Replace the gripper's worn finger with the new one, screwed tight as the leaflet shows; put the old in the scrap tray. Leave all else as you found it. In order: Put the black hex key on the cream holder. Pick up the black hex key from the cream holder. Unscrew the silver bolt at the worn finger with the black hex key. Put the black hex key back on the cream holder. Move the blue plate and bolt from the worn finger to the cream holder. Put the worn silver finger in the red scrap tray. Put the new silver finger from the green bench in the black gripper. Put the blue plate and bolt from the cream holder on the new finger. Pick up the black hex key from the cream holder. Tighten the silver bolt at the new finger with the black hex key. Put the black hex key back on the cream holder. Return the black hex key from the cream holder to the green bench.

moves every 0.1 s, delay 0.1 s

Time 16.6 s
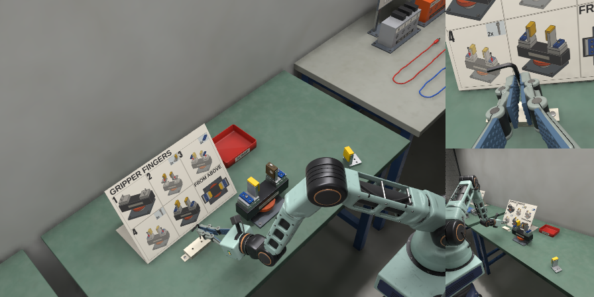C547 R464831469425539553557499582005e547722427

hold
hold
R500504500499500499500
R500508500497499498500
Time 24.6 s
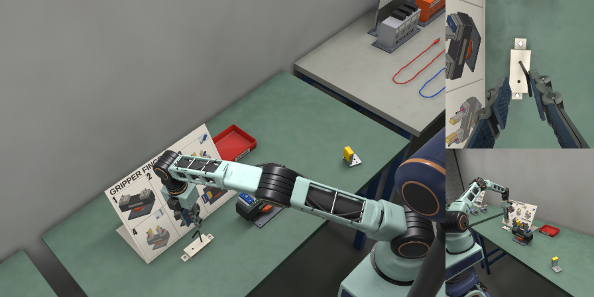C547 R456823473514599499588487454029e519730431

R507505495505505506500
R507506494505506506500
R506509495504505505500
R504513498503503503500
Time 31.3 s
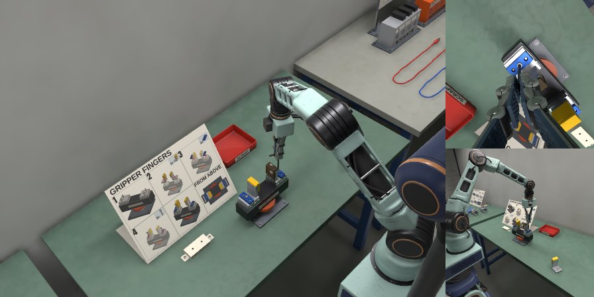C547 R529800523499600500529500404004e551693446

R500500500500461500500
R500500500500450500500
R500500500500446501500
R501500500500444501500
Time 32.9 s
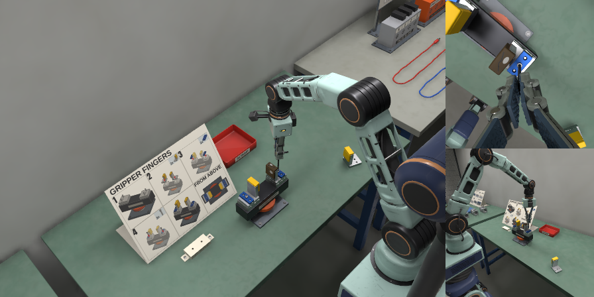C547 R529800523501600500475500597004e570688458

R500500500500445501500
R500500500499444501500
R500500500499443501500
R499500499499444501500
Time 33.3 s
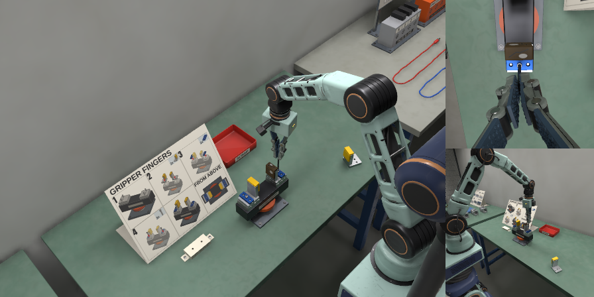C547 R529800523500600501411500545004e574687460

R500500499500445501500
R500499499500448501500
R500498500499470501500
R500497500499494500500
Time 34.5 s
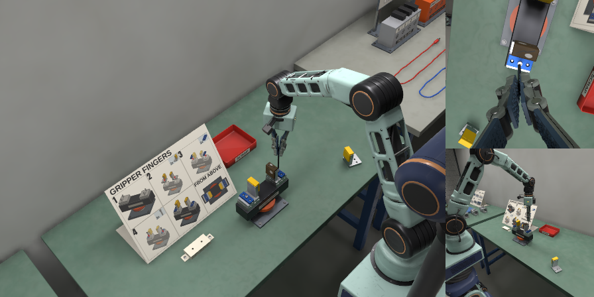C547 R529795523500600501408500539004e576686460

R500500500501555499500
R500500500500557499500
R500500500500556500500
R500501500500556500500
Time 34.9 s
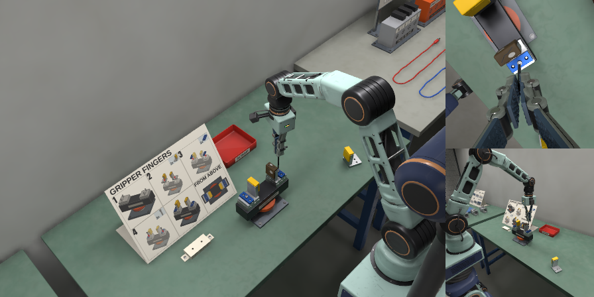C547 R529795523501600500468500595004e571687457

R500500499500556499500
R500500499500556499500
R500500500500557499500
R500500500500557500500
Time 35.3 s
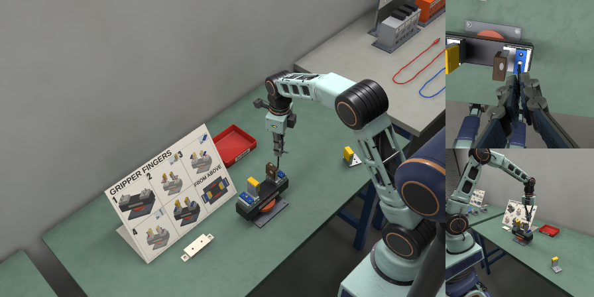C547 R529796523501600499550500587004e567687454

R500500500501556500500e488502491
R500500500500556499500
R499500499500557499500
R499500500500556500500
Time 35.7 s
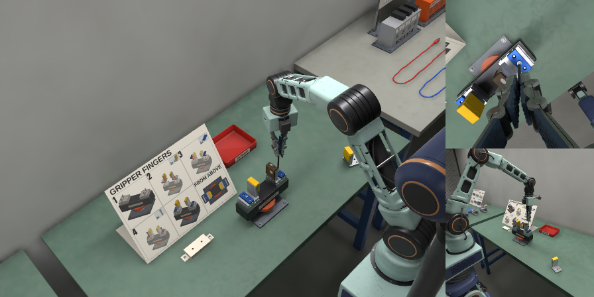C547 R529796523500600499598500519004e562688451

R500500500500556500500
R500500500500556499500
R500500500500556499500
R500500500501557500500
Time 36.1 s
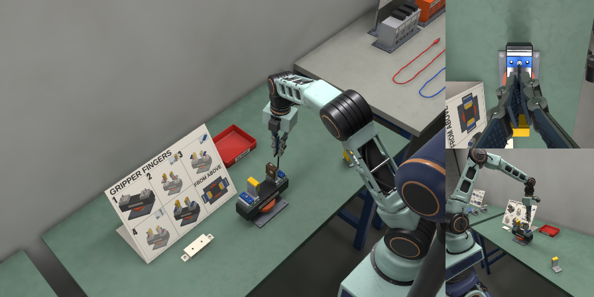C547 R529796523499600499580500439004e558690448

R500500501501556500500e484506490
R500500501500554499500
R499501500500539499500
R500502500500524500500
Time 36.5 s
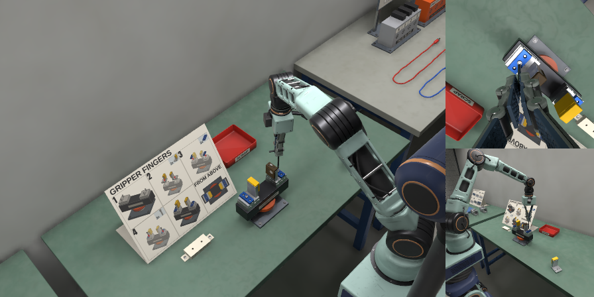C547 R529795523499600500507500400004e551692444

R500501500500512500500
R500501500
hold
R500501500
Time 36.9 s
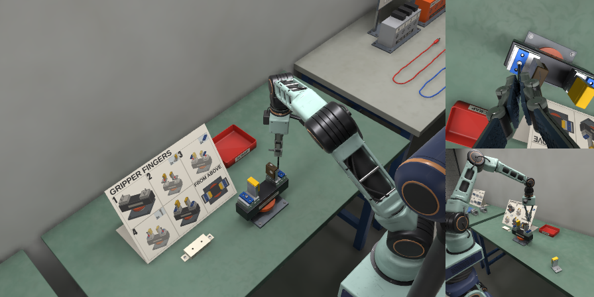C547 R529796523499600500484500401004e549693444

hold
hold
R500504500
R500507500
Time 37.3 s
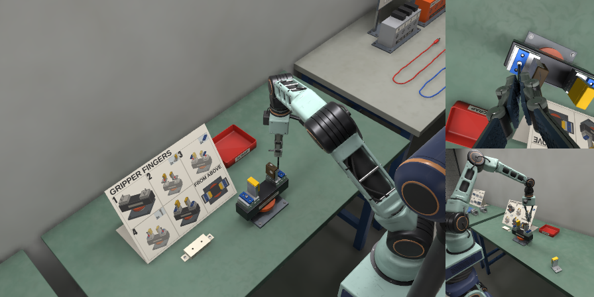C547 R529796523499600500485500401004e549694444

R500508501
R500506501
R500504500
hold
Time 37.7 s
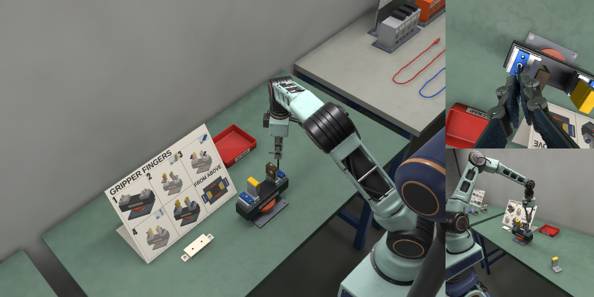C547 R529800523499600500485500401004e548695445

hold
R500500500500475500500
R500500500500451500500
R500500500499441501500
R501500500499442501500
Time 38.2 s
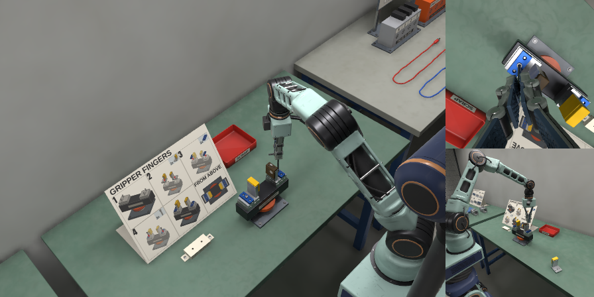C547 R529800523500600500521500402004e551693446

R500500500500442501500
R500500500500442501500
R500500500500440501500
R500500501500441501500
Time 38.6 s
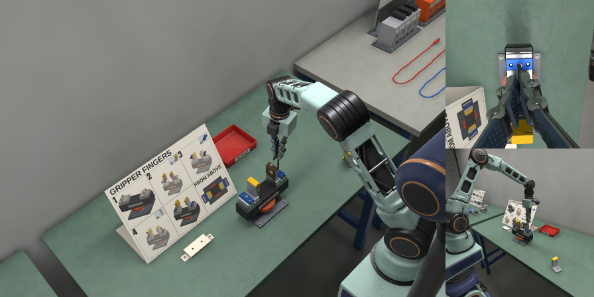C547 R529799523500600500589500454004e558690450

R500500501500441501500
R500500501500442501500e510498506
R500500501500441501500
R500500500501441501500
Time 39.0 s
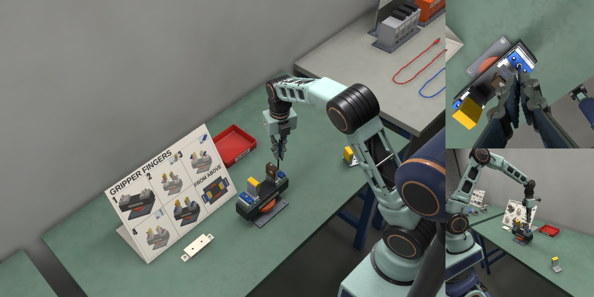C547 R529799523500600499591500541004e563689453

R500500501501441501500
R500500501500442501500
R499500501500441501500
R499500501500441501500
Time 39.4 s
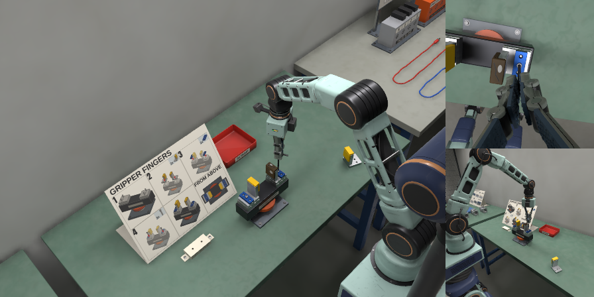C547 R529799523501600500527500596004e568688456

R499500500500440501500
R499500500500441501500
R500500500500442501500
R500500500500442501500
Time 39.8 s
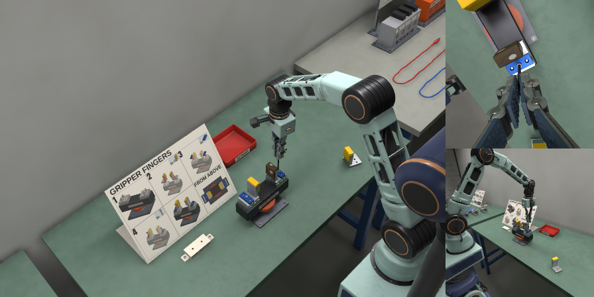C547 R529799523501600501441500581004e573688460

R500500500499441501500
R500500500499442501500e509501507
R500500500500442501500
R499499500500446501500
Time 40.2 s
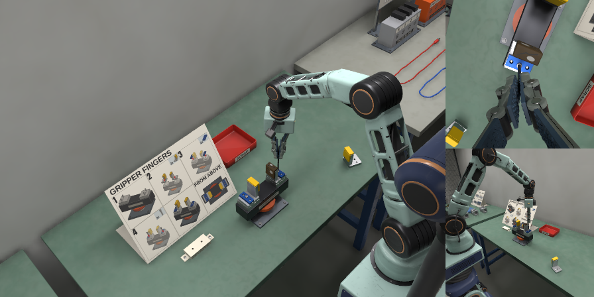C547 R529799523500600500400500506004e578688463

R500498500500468501500
R500497500500493501500
R500495500500505500500
R499494500500510500500
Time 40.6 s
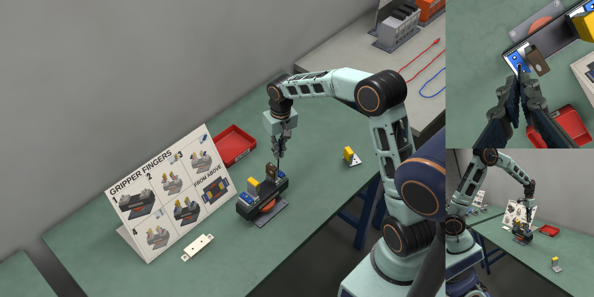C547 R529799523499600500409499459004e581688464

R500493500500527500500
R501492500500546499500
R501494500500555499500
R500498500500556499500
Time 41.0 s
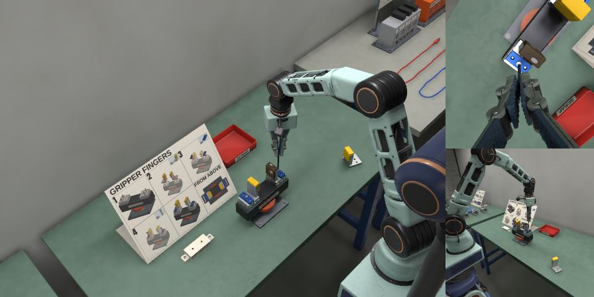C547 R529796523499600501400499498004e579687462

R500500500500556499500
R500500500500555499500
R500501499500555500500
R500501499500556500500
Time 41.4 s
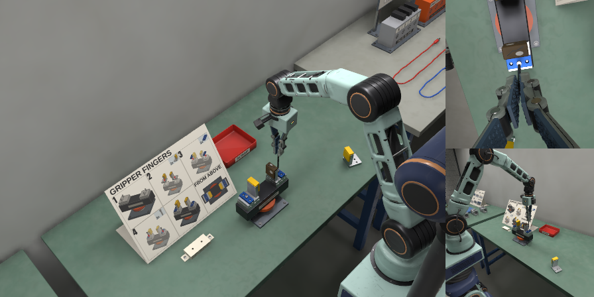C547 R529795523500600501432500573004e575687459

R500500500500556499500
R500500500500556499500
R500500499500557500500
R500500499500557500500e488501491
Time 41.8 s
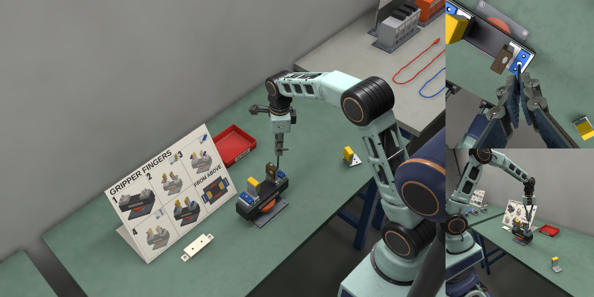C547 R529795523501600500509500600004e571687456

R500500500500556499500
R499500500500556499500
R500500500500555499500
R500500500500557500500
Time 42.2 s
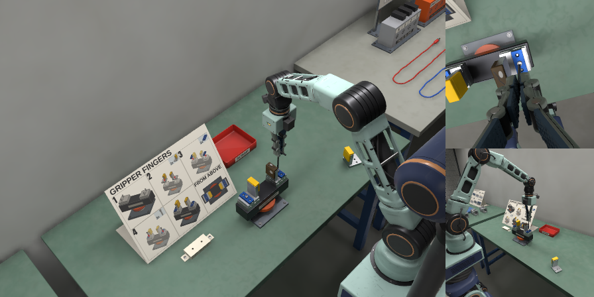C547 R529795523501600500581500559004e566688453

R499500500501557500500
R500500500500556499500
R500500500500557499500
R500500500500557500500
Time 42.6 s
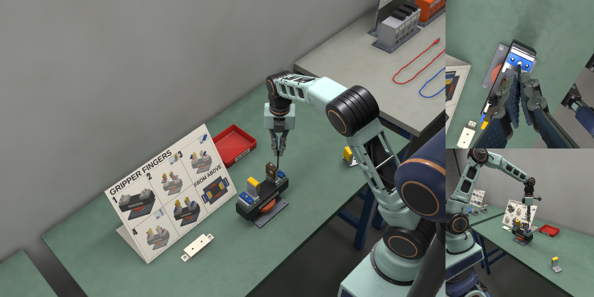C547 R529795523500600499598500478004e561689451

R500500500500557500500
R500500500500557499500
R500500501500556499500e483506491
R499500501501553499500
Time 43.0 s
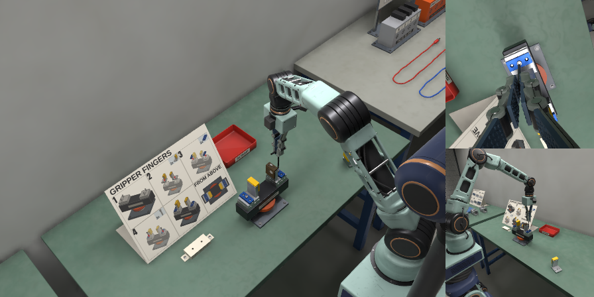C547 R529795523499600499547500412004e556690448

R500501500501540500500
R500502500500525500500
R501502500500512500500
hold
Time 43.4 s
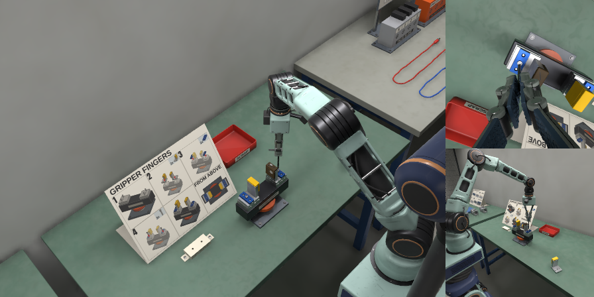C547 R529796523499600500488500401004e551692445

hold
hold
R499504500499500500500
R499508500
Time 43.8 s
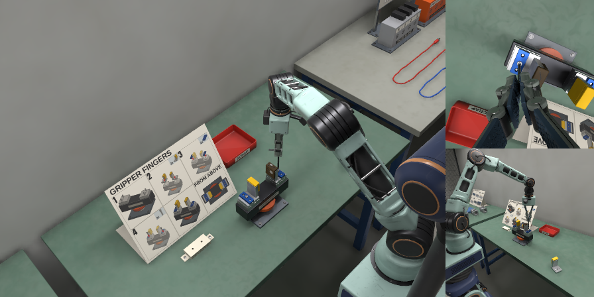C547 R529796523499600500485500401004e551692445

R500508500
R500506500
R500504500
hold
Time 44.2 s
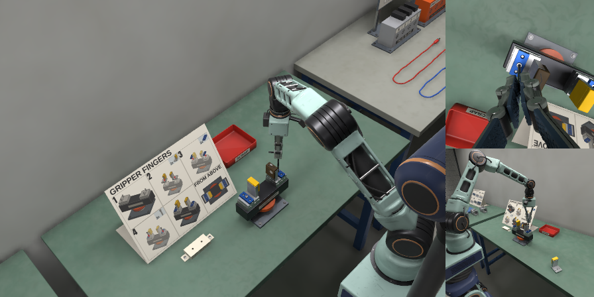C547 R529799523499600499485499401004e550694446

hold
R500500500500475500500
R499500500500450500500
R500500500499442501500
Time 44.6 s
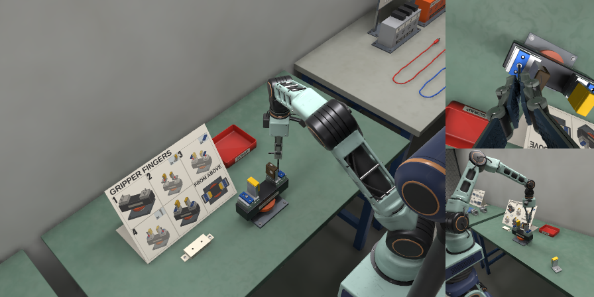C547 R529799523500600500500500400004e551693446

R500500500499441501500
R501500500500442502500
R501500500500442502500
R500500500499442501500
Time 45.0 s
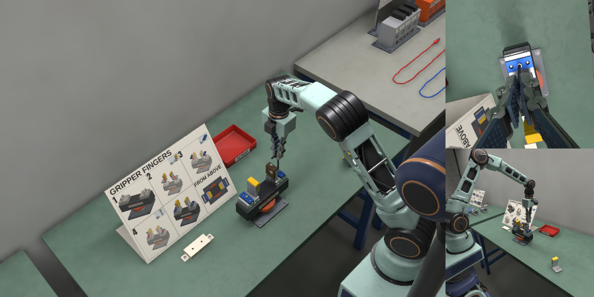C547 R529799523500600499577499436004e557690450

R500500500500442500500
R500500500500442501500
R500500501500441501500
R500500501499441501500
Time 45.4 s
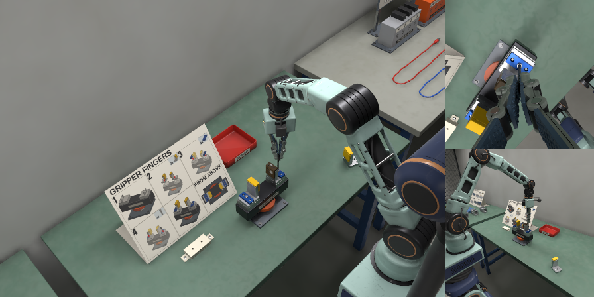C547 R529799523501600500598499519004e563689453

R500500501500442501500e509499505
R500500500500441502500
R499500500500441501500
R499500501500441501500
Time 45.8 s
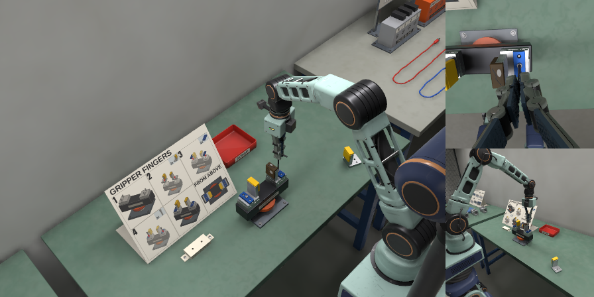C547 R529799523501600500547500588004e568688456

R499500501500441501500
R500500500500441502500
R499500500500442502500
R499500500499442502500
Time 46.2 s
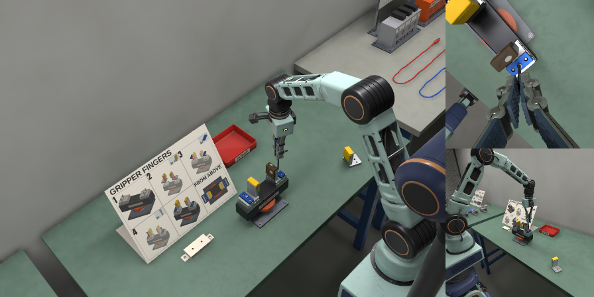C547 R529799523501600501461500592004e573688459

R499500500499441501500
R499500500499441501500
R499500500500440501500
R500500500499442502500
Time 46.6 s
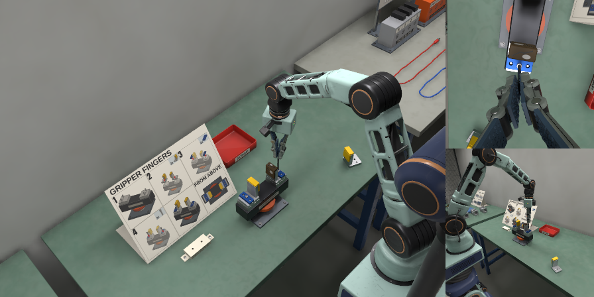C547 R529799523500600500404500527004e578688463

R500499500499445502500
R500498500500470501500
R500497500500493501500
R500495500500504500500
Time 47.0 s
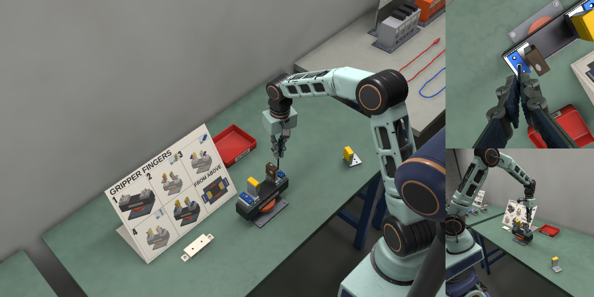C547 R529799523499600500409499458004e582689466

R500494500500510500500
R500493500500527500500
R500492499500546499500
R500495500500555499500
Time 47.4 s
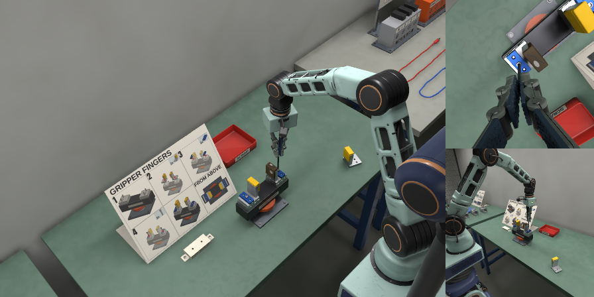C547 R529796523499600500403499477004e582688464

R500498500500555499500
R501500500500556499500
R501500500500556499500e486499491
R500500499500556499500
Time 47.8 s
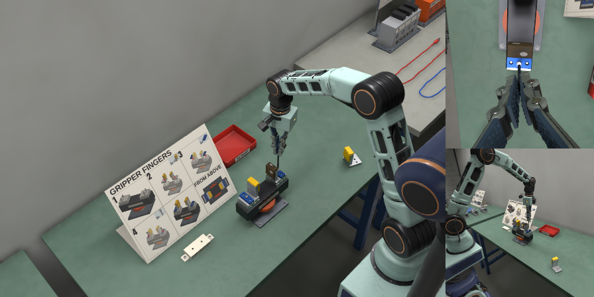C547 R529795523499600500418500557004e578687461

R499500499500556499500
R500501500500557499500
R500500500500557499500
R500500500500557499500
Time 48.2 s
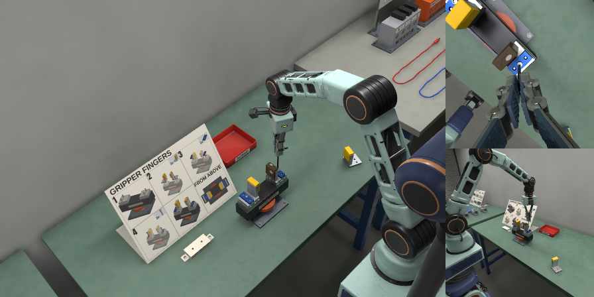C547 R529795523500600500488500599004e572687457

R500500500501555499500
R500500500501556499500
R500500499500557499500
R500500500500556500500
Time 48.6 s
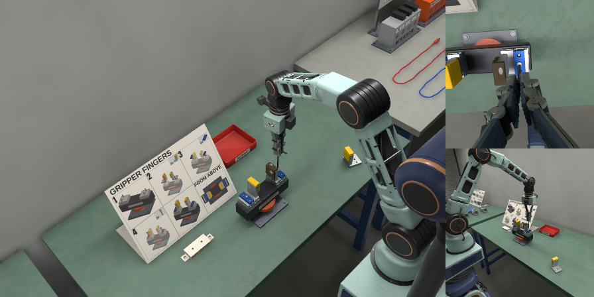C547 R529795523501600500567499574004e568687454

R500500500500556500500
R500500500500557499500
R500500500500556499500
R499500500500556499500
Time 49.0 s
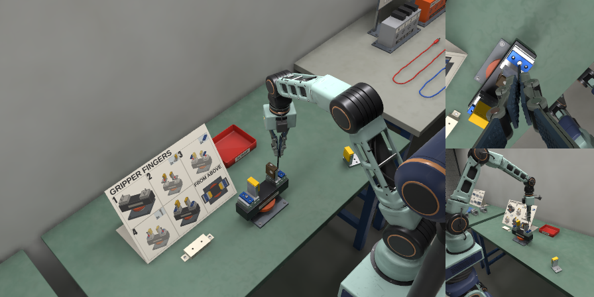C547 R529795523500600499600500499004e564688452

R500500500501556499500
R500500500501556499500
R500500500500557500500e485506492
R500500501500557500500
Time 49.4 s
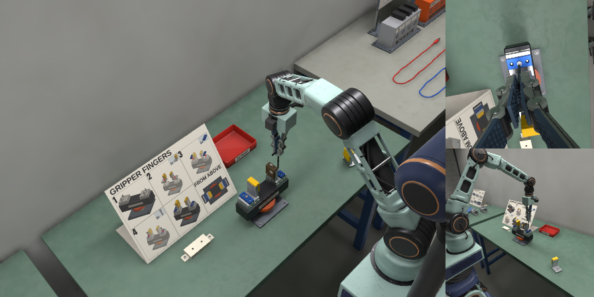C547 R529795523500600499566499425004e559689449

R500500501501554499500
R500501500500540499500
R500502500500524500500
R500502501500512500500
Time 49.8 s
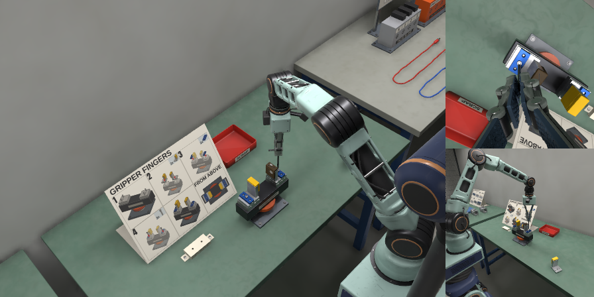C547 R529795523500600499496499400004e553692446

hold
R500501499
hold
R500500500500500500500
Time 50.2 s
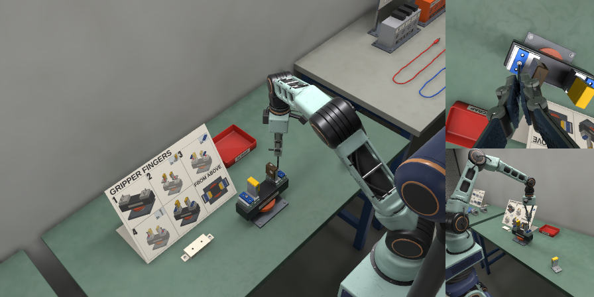C547 R529796523500600499485499401004e552692446

hold
hold
R500504500
R500508500500500499500
R500508500
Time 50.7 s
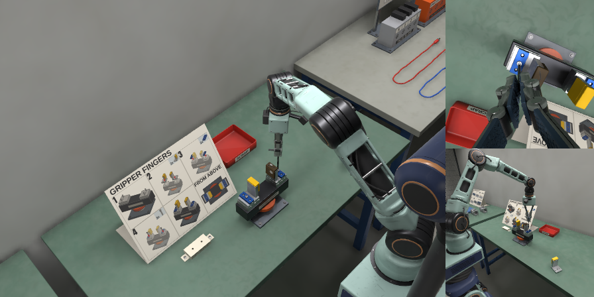C547 R529797523500600499485499401004e552693446

R500506500
hold
hold
R500501500
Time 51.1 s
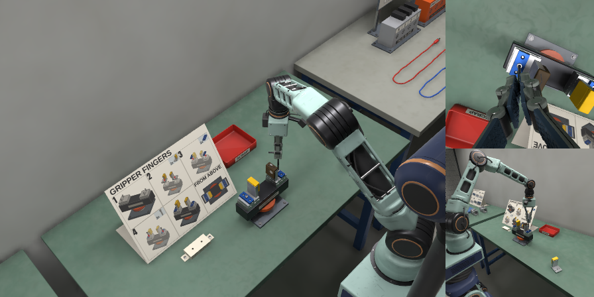C547 R529799523501600499485499401004e551694447

hold
R500501500500496500500
R500500500500476500500
R500500500500454500500
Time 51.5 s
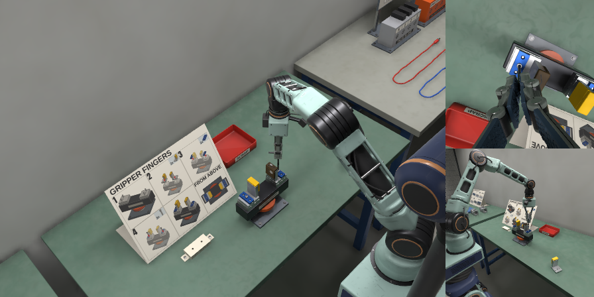C547 R529799523501600499492499400004e551693447

R500500500500443501500
R501500500499441501500
R501500500499441501500
R500500500500441501500
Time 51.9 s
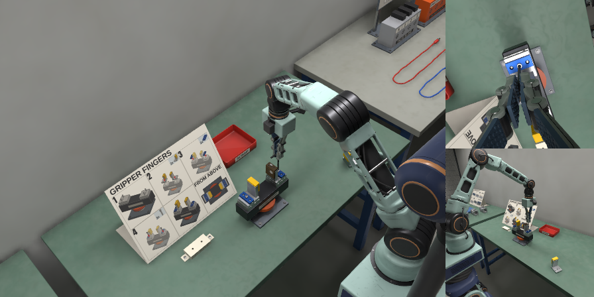C547 R529799523501600500570499428004e557691449

R500500500500442500500
R500500501500441500500
R501500501499442501500
R501500501499441501500
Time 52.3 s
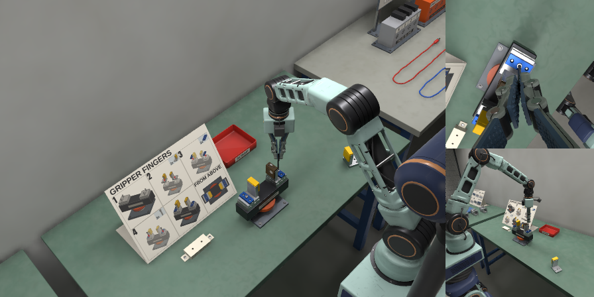C547 R529799523501600500600499509004e563689453

R500500501500442501500
R500500500500441501500
R500500501500441501500
R500500501500442501500
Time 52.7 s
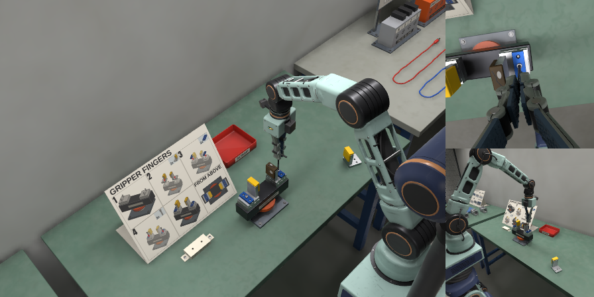C547 R529799523500600500556500583004e569688456

R499500501500442501500
R499500500500441501500
R499500500500441501500e508499505
R499500500500441501500
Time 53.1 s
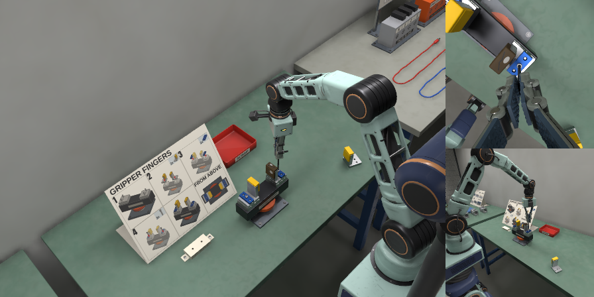C547 R529799523500600500472500596004e573688460

R499500500500441501500
R499500500499441501500
R500500500499440501500
R500500500499441502500
